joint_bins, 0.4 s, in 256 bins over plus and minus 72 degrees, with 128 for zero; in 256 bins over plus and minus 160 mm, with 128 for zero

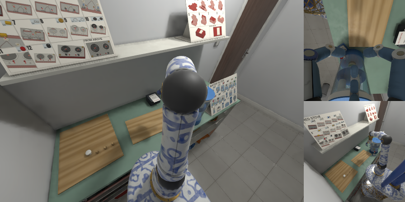R joints 19 8 -21 104 2 68 -6, 374 -242 1148, 1 -1 -100, 83 -56 1, 40, tips 0 -29 133, 25 14 132, -24 14 132. Torso joints 593. Base. Camera 11 110 1622, 63 -36 -69, -50 -87 0

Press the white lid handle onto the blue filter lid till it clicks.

113 120 138 147 125 116 153 75 128 128 128 128 128 128 128 128 128 128 128 128 128
